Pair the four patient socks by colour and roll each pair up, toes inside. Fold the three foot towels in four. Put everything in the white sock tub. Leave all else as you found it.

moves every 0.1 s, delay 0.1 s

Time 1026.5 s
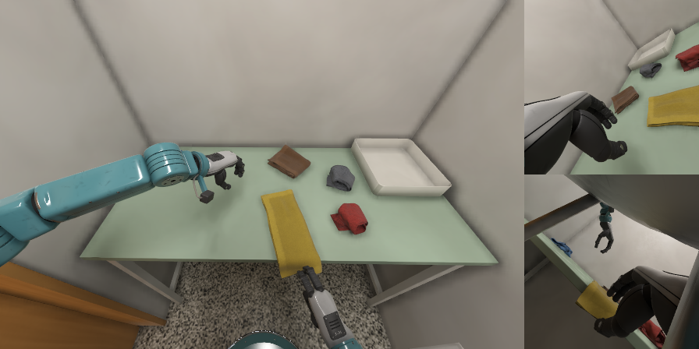C546 R528641280480567572481425564044t515517625i521576625m504576625e610597224 L478604341514597520445524420035t515478624i521428625m504428625e395565276 E495546

R500507496504500501500 L489498500501494500500
R500503498 L494499500
R500501499501500500500 L498500500500499500500
hold
hold
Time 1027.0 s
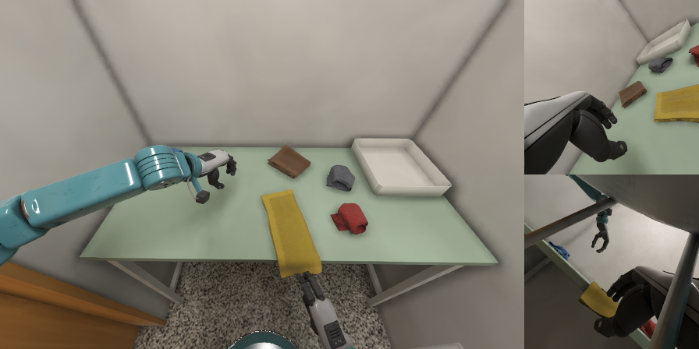C546 R528643278479562575482422560044t515517625i521576625m504576625e607599223 L473603341513597522452526416035t515478624i521428625m504428625e392566273 E495546

hold
R500502503501500501500t500495500i500506500m500506500
R500503506502500501500
R499505510505500501500t500495500
R499506512507500502500
R498505514508500503500
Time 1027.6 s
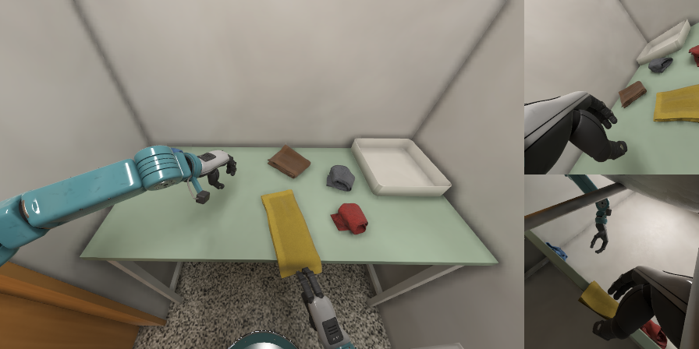C546 R527644281478558578484418555055t515512625i521582625m504582625e606600224 L473604341513597522452526416035t515478624i521428625m504428625e392566273 E495546

R498504516508500503500
R497502517508500502500
R497501516508500502500
R496499515508500502500
R496499514507500502500
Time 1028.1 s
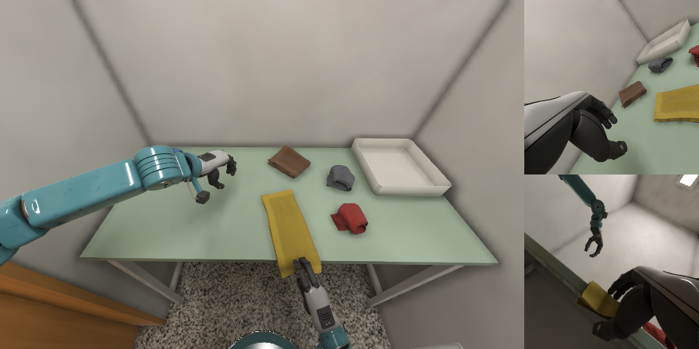C546 R526645290475544586488410543056t515511625i521582625m504582625e601604229 L473604341513597522451526416035t515478624i521428625m504428625e392566273 E495546

R497498511505500502500
R498498507503500501500
hold
hold
R500500500
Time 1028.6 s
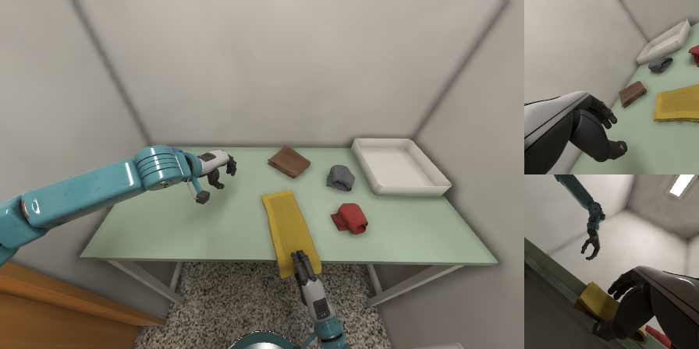C546 R525644294474538589489407536056t515511625i521582625m504582625e597606231 L473604341513597522451526416035t515478624i521428625m504428625e392566273 E495546

hold
hold
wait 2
R500497502
R500494503501501501500
R499491502
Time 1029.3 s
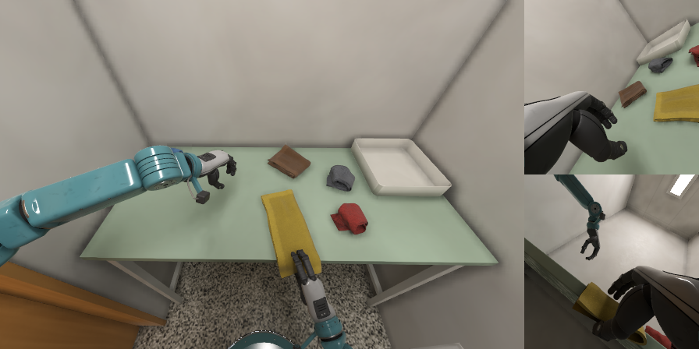C546 R525643295474538589490407536056t515511625i521582625m504582625e598606231 L473604341513597522451526416035t515478624i521428625m504428625e392566273 E495546

R499491500
R500490499
R500491498
R500494499
hold
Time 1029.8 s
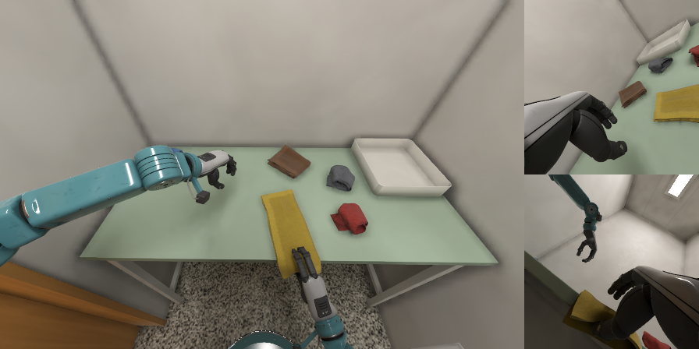C546 R525638294475537589490407536056t515511625i521582625m504582625e599605231 L473604341513597522451526416035t515478624i521428625m504428625e392566273 E495546

R500499500
hold
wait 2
R500501500t500506500i500495500m500495500
R500501499
R500501498499500499500t500506500i500495500m500495500
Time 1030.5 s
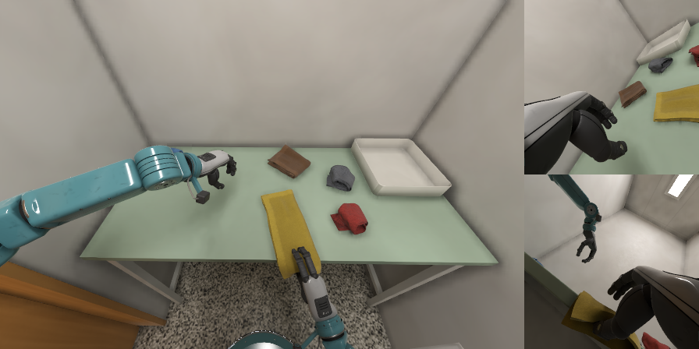C546 R525638294475537589490407536050t515514625i521579625m504580625e600605231 L473604341513597522451526416035t515478624i521428625m504428625e392566273 E495546

R501502498t500504500i500495500m500495500
R501502498t500504500i500495500m500495500
R501502497499501500500t500504500i500495500m500495500
R500502497498501500500t500504500i500495500m500495500
R501502497t500505500i500495500m500495500
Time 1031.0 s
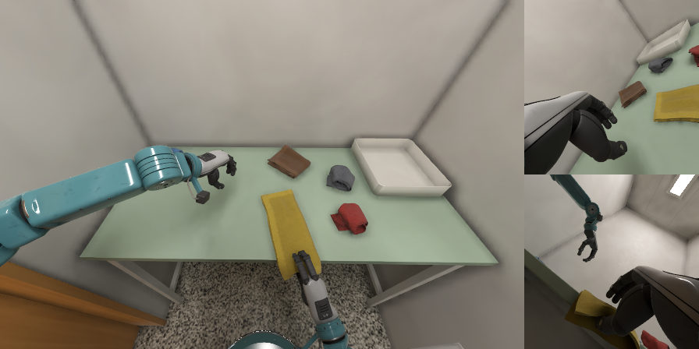C546 R525639293476539589490408537036t515520625i521572625m504572625e600605230 L473604341513597522451526416035t515478624i521428625m504428625e392566273 E495546

R501502497498500499500t500505500i500495500m500495500
R501502497t500505500i500495500m500495500
R501502497499501499500t500505500i500495500m500495500
R501502497499501500500t500505500i500495500m500495500
R500502498499501500500t500506500i500495500m500495500
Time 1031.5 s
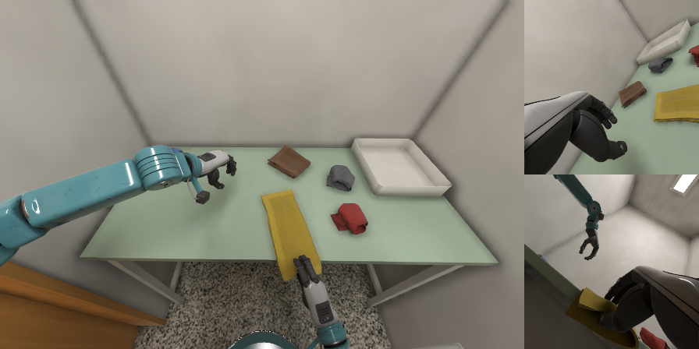C546 R526640291477541588489409540021t515528625i521564625m504564625e600604229 L473604341513597522451526416035t515478624i521428625m504428625e392566273 E495546

R500502498499501500500t500505500i500495500m500495500
R501502497498500499500t500506500i500495500m500495500
Rt500506500i500495500m500495500
R501501498499500500500t500506500i500494500m500495500
Rt500506500i500494500m500494500
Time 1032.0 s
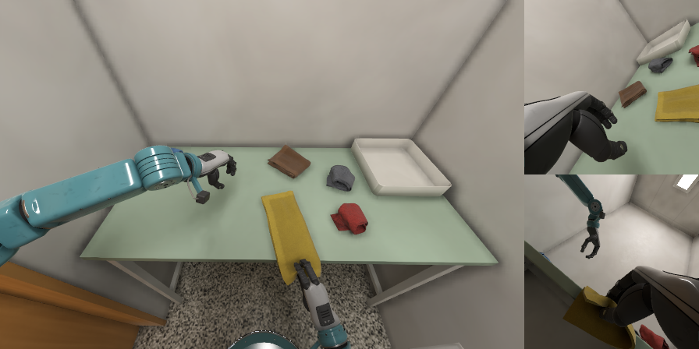C546 R526641290478544587489410542005t515536625i521556626m504557626e601604228 L473604341513597522451526416035t515478624i521428625m504428625e392566273 E495546

R500501499t500506499i500493499m500494499
Rt500509499i500492498m500494499
Rt500504499i500495499m501493499
Rt500510497i499493498m501496498
Rt501524491i498484494m501492495
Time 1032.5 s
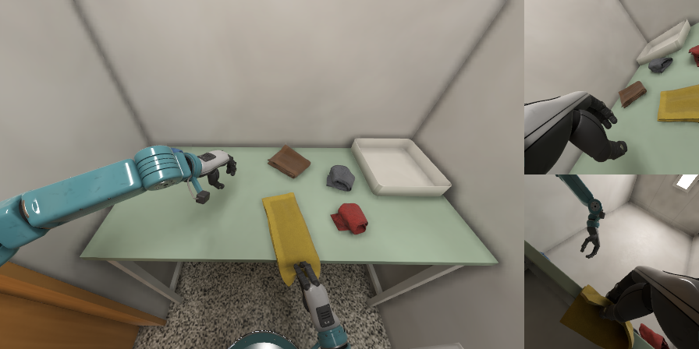C546 R526642290478544587489410542002t516536626i522553627m504552627e600604228 L473604341513597522451526416035t515478624i521428625m504428625e392566273 E495546

Rt503536484i497477489m501488493
Rt504539482i498476488m501487493
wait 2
Rt504537482
hold
Rt503530487i498482492m500492495
Rt500502498i500507500m500513500
Rt499472500i499529501m500529500
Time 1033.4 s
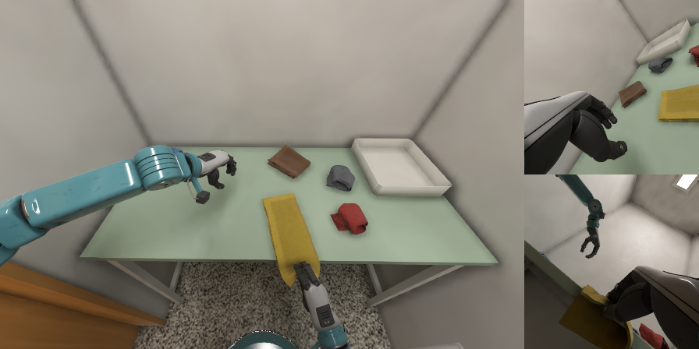C546 R526641290478544587489410542000t516538626i522552626m504553627e600604228 L473604341513597522451526416035t515478624i521428625m504428625e392566273 E495546

Rt499463499i500537500m501532500
Rt500465498i499530498m500523499
Rt500483498i499515497m500515498
Rt500495499i499506499m500507499
Ri500502500
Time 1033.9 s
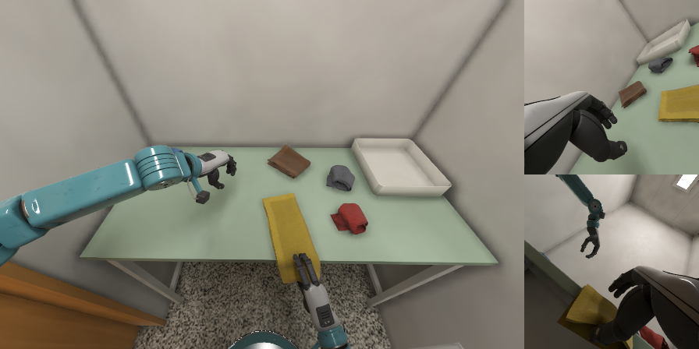C546 R526641290478544587489410542072t516502624i521590625m504589626e600604228 L473604341513597522451526416035t515478624i521428625m504428625e392566273 E495546

Rm500501500
hold
hold
hold
R500499501502500500500
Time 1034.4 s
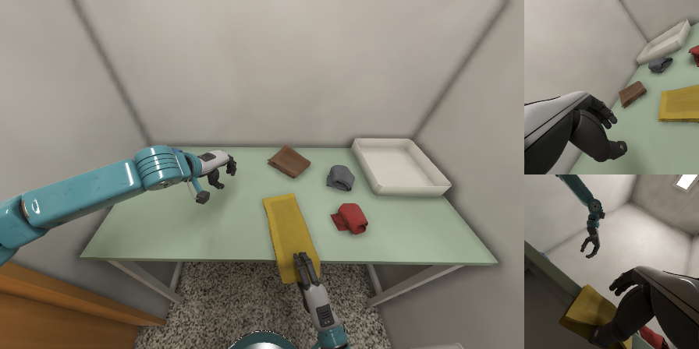C546 R526641290478544587489410542076t515501624i521592625m504592625e600604228 L473604341513597522451526416035t515478624i521428625m504428625e392566273 E495546

R499498501504499501500
R499499501507498502500
R499501501509498502500
R500507502509499502500
R500514502508500502500
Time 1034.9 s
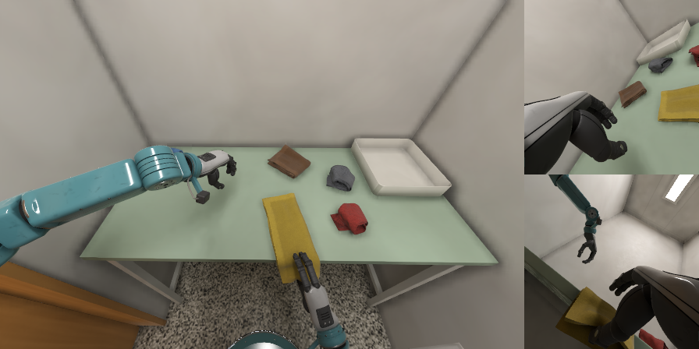C546 R525641291475533591490406532076t515501624i521592625m504592625e599605229 L473604341513597522451526416035t515478624i521428625m504428625e392566273 E495546

R500517502506500502500
R499514503505500502500
R498508508504500501500
R497503512503500501500
R496500516502500501500
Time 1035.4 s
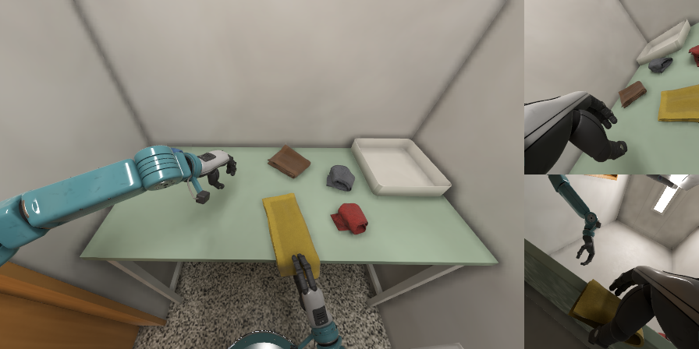C546 R525647293474523594493403522076t515501624i521592625m504592625e590610232 L473603341513597522451526416035t515478624i521428625m504428625e392566273 E495546

R496499516
R497497511501500500500
R499493506
R500489502
R500487501
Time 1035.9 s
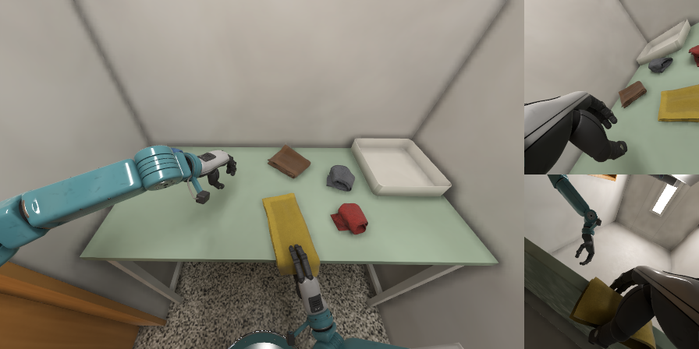C546 R523645299474521594494402520076t515501624i521592625m504592625e588611235 L473604341513597522451526416035t515478624i521428625m504428625e392566273 E495546

R500489500
R500491500
R500495500
hold
hold
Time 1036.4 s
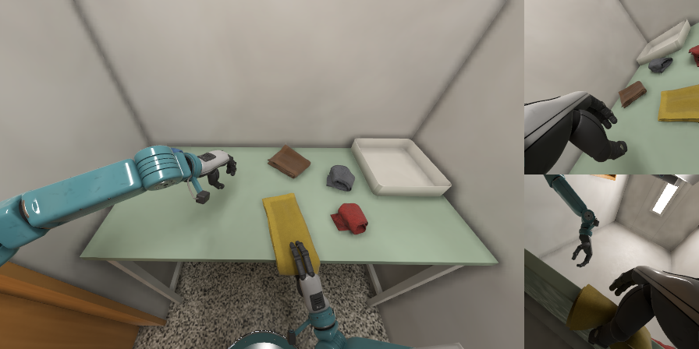C546 R523640299474521594494402520076t515501624i521592625m504592625e592609235 L473604341513597522451526416035t515478624i521428625m504428625e392566273 E495546

R501500498
R502499496
R502498493
R503497491
R503497489
R503496489
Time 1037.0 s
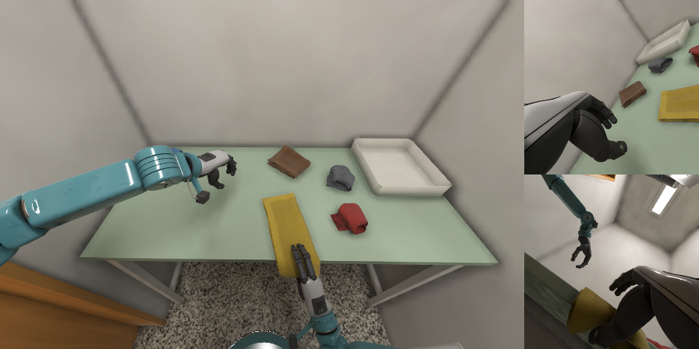C546 R524640296474521594494402520076t515501624i521592625m504592625e593608234 L473604341513597522451526416035t515478624i521428625m504428625e392566273 E495546

R503494489
R503493490500499500500
R502492491
R501492492
R501494494
